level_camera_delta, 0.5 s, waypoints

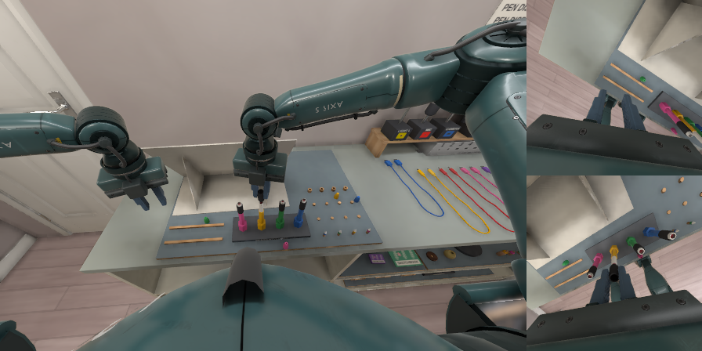R -6 355 286, 0 100 0, 98 0 -19, 16. L -274 363 261, -5 100 2, 91 4 40, 29. Base. Head -4 46. Camera 556, 0 71 70, 100 0 0

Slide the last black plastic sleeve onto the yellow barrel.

R500516501500500500484 L500500500 B500500500 E501500
